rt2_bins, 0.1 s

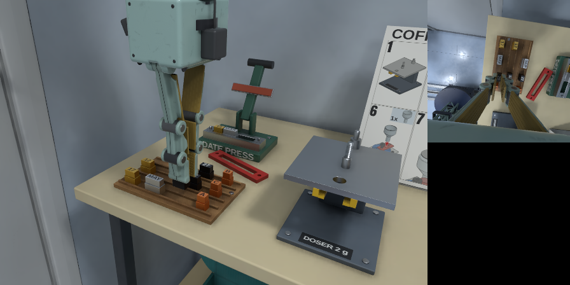R 621 -467 75, 0 0 -100, 2 -100 0, 11. Camera 354 -97 324, 45 -79 -42, -86 -51 2

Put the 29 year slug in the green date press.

0 128 114 131 128 128 128 255
